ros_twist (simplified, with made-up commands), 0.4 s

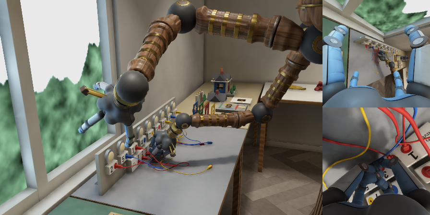R 816 -81 28, 64 1 -77, 77 0 64, 0, tips 0 18 151, 5 -3 168, 0 -24 109, -8 -5 172. L 704 455 439, 61 -61 -51, 56 -13 82, 195, tips 0 110 179, 110 0 179, 0 -110 179, -110 0 179. Base. Camera 186 1275 747, 37 -88 -29, -93 -38 -3

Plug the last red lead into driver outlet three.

right_twist: {linear: {x: 0.000, y: 0.000, z: 0.000}, angular: {x: 0.00, y: 0.00, z: 0.00}}
right_gripper: {position: 0.000}
right_thumb: {thumb_x: 0.000, thumb_y: -0.001, thumb_z: 0.007}
right_index: {index_x: 0.021, index_y: 0.008, index_z: 0.000}
right_middle: {middle_x: 0.000, middle_y: 0.000, middle_z: 0.000}
right_ring: {ring_x: -0.018, ring_y: 0.001, ring_z: -0.002}
left_twist: {linear: {x: -0.001, y: 0.000, z: 0.001}, angular: {x: 0.00, y: 0.00, z: 0.00}}
left_gripper: {position: 0.195}
left_thumb: {thumb_x: 0.000, thumb_y: 0.000, thumb_z: 0.000}
left_index: {index_x: 0.000, index_y: 0.000, index_z: 0.000}
left_middle: {middle_x: 0.000, middle_y: 0.000, middle_z: 0.000}
left_ring: {ring_x: 0.000, ring_y: 0.000, ring_z: 0.000}
cmd_vel: {linear: {x: -0.001, y: 0.000}, angular: {z: -0.002}}
